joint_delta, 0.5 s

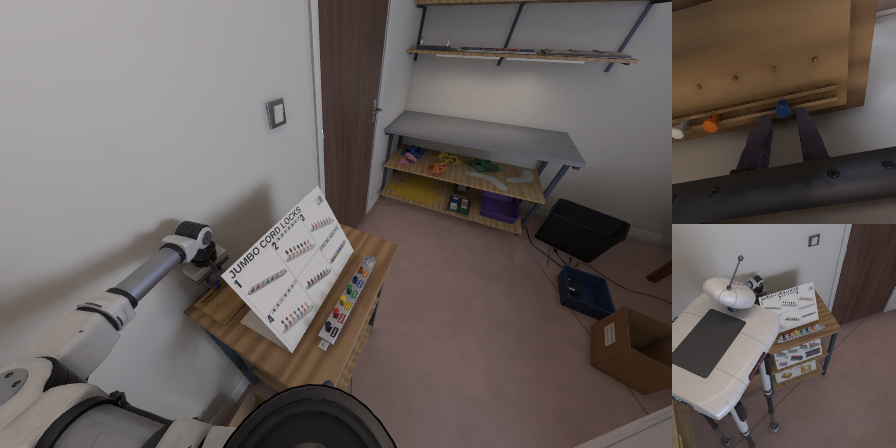R joints -70 87 99 91 102 78 109, 764 251 60, 11 12 -99, -74 68 0, 28. Torso joints 685. Base. Camera 251 -21 683, 72 -19 -66, -25 -97 0

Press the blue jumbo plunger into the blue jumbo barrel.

R507492510490507494500500 B500500500
